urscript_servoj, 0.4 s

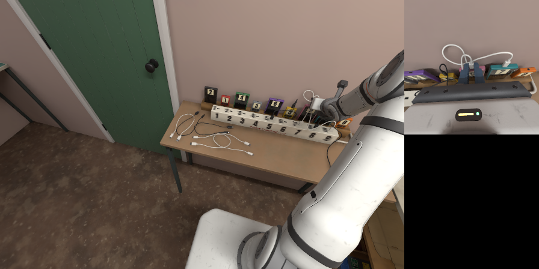R joints 18 33 107 -51 -21 37, 731 -157 177, 82 2 -58, 2 -100 0, 11. Torso joints 480. Base. Camera -5 173 705, 59 19 -78, 30 -95 0
servoj([0.3183, 0.5755, 1.8698, -0.8869, -0.3585, 0.6490])
rq_move(230)
set_torso([0.480])
set_base([0.000, 0.000, 0.0000])

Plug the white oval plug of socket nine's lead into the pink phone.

servoj([0.3172, 0.5935, 1.8657, -0.8793, -0.3558, 0.6404])
rq_move(241)
